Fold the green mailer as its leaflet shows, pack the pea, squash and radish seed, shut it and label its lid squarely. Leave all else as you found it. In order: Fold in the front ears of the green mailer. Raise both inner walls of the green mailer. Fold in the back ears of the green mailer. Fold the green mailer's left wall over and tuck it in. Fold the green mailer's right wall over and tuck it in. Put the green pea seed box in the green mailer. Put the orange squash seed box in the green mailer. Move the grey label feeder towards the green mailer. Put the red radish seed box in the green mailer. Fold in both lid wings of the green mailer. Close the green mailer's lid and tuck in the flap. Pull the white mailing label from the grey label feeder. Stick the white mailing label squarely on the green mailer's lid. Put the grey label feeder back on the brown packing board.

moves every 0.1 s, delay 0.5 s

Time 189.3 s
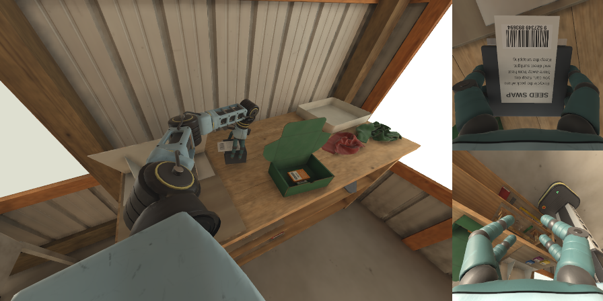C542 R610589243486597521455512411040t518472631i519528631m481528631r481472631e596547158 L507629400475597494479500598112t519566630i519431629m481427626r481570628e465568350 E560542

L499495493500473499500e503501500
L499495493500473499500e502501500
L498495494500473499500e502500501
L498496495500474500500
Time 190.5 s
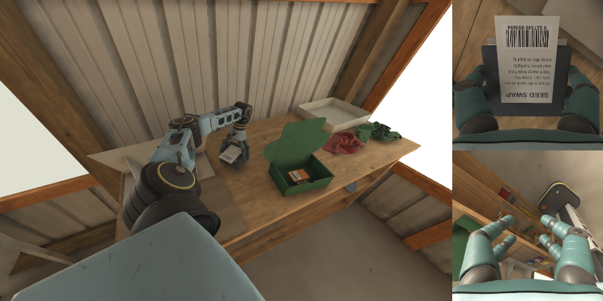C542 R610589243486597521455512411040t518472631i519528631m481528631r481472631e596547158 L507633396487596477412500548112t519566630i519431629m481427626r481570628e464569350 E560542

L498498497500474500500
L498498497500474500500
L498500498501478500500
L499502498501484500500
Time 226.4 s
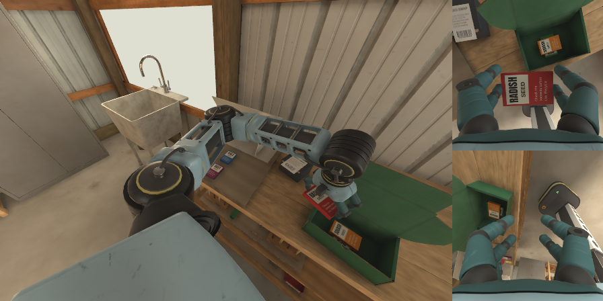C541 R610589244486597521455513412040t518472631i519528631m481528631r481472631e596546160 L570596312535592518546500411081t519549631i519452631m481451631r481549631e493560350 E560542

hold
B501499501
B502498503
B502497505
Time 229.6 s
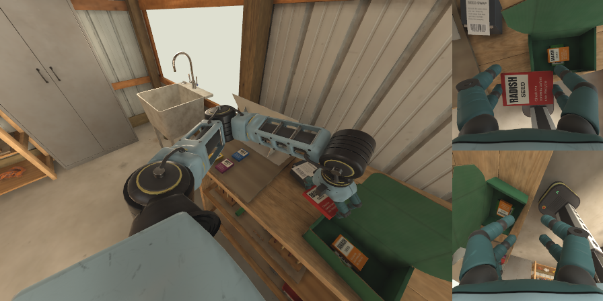C541 R610589244486597521455513412040t518472631i519528631m481528631r481472631e597546160 L571596312535592518546499411081t519549631i519452631m481451631r481549631e494560350 E560542

B506490515
B505493511
B502496506
hold
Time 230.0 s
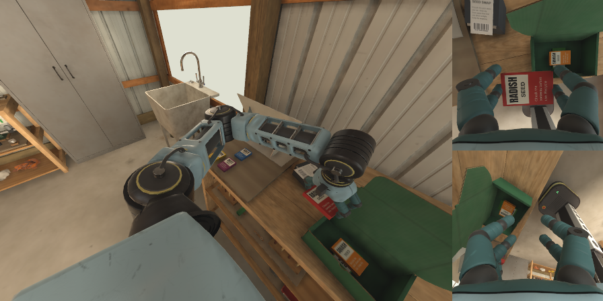C541 R610590244486597521455513412040t518472631i519528631m481528631r481472631e596546160 L570596312534592518546500411081t519549631i519452631m481451631r481549631e493560350 E560542

hold
Lr500460494
hold
hold
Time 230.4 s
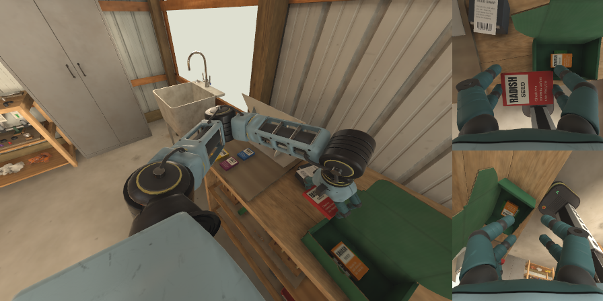C541 R610590244486597521455513412040t518472631i519528631m481528631r481472631e596546160 L570596312534592518546500411081t519549631i519452631m481451631r481549631e493560350 E560542

hold
hold
hold
R498500500 L498500500
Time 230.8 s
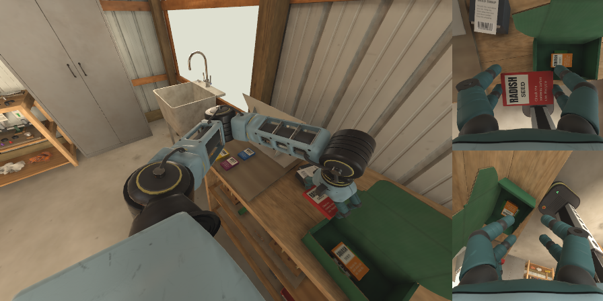C541 R610589244486597521455513412040t518472631i519528631m481528631r481472631e596546160 L570596312535592518546500411081t519549631i519452631m481451631r481549631e493560350 E560542

R499505500e501506502 L499505500e501506500
R499513500e501514502 L499513500e501514500
R499523499e501523501 L499523500e501523500
R499531499e500529501 L499531499e500529500
R499535499e500532501 L499535499m500540494e500532500
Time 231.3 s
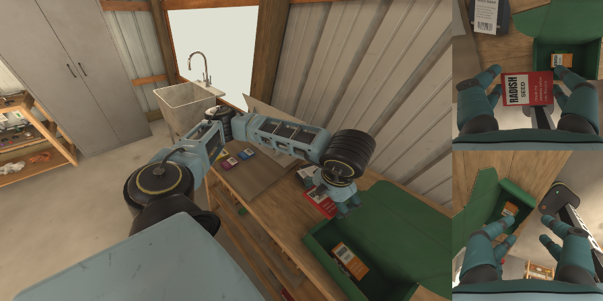C541 R610589244486597521455513412040t518472631i519528631m481528631r481472631e596546160 L570596312535592518546500411081t519549631i519452631m481451631r481549631e493560350 E560542

R499535500e501533501 L499535499e500533500
R499531500e501530501 L499530500e500531500
R499524500e501527502 L499524500e501527500
R499516499e500521502 L499516500e502521499
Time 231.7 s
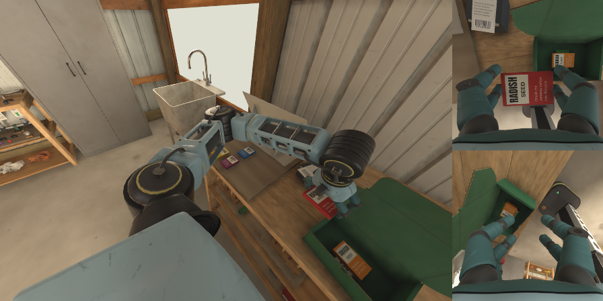C541 R610590244486597521455513412040t518472631i519528631m481528631r481472631e596545160 L570597312534592518546500411081t519549631i519452631m481451631r481549631e493559350 E560542

hold
hold
R498500500
R498500500
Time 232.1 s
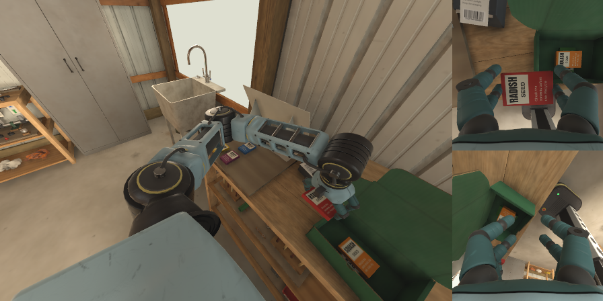C541 R610591244486597521455513412040t518472631i519528631m481528631r481472631e596546160 L570598312535592518546500411081t519549631i519452631m481451631r481549631e493560350 E560542

hold
hold
E499500
E486502
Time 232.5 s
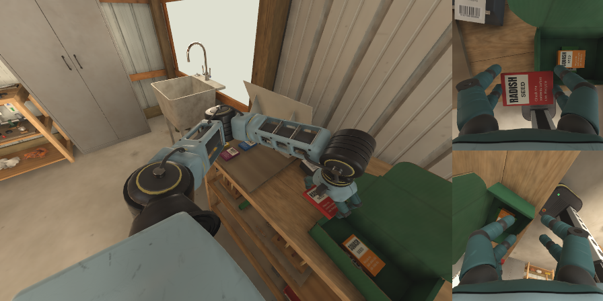C541 R610589244486597521455513412040t518472631i519528631m481528631r481472631e596546160 L571596312535592518546500411081t519549631i519452631m481451631r481549631e493560350 E560542

E460505
E425509
E392513
E370516
E364517
L499499499 E375515
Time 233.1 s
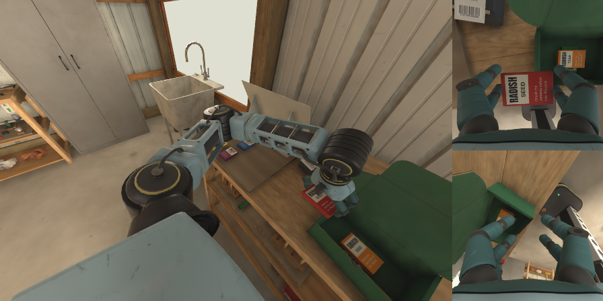C542 R609589250485597520459513410040t518472631i519528631m481528631r481472631e599546165 L567596315534592519550500414081t519549631i519452631m481451631r481549631e488560350 E557542

E401512
E438507
hold
hold
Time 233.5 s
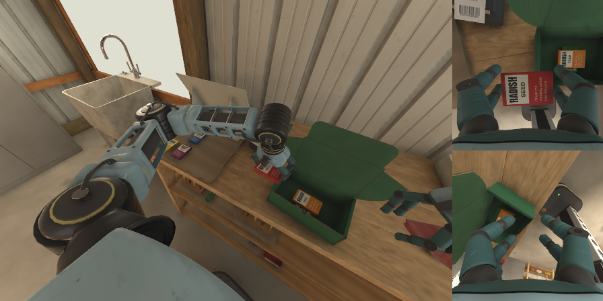C545 R589588299477597511505513401040t518472631i519528631m481528631r481472631e619545219 L521595338521592533584500446081t519549631i519452631m481451631r481549631e435558332 E530546

hold
hold
hold
hold
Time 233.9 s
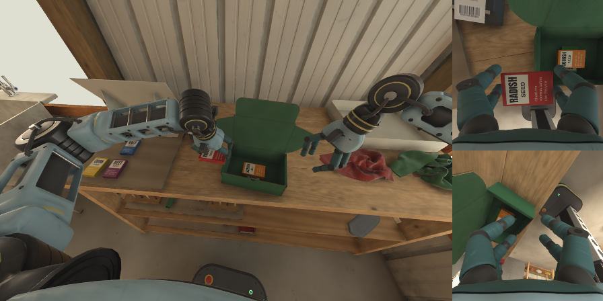C547 R561587326475597503538513408040t518472631i519528631m481528631r481472631e617544260 L484594340509592538597500478081t519549631i519452631m481451631r481549631e405558306 E511548

L521505502
L542509504500501500500
L561514507
L569515508500502500500
L571516508501502500500
L570517507501502500500
